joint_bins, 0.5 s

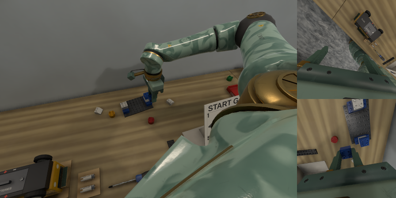R joints 89 72 -105 114 -125 85 -47, 390 -360 123, -1 1 -100, 91 -41 -1, 31. L joints 3 139 6 111 164 -90 45, 372 374 427, 0 0 -100, 0 -100 0, 110. Torso joints 369. Base. Head -45 50. Camera 110 -54 601, 45 -45 -77, -71 -71 0

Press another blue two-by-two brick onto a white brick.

128 61 139 72 139 138 127 0 128 128 128 128 128 128 128 255 128 128 128 128 128 128
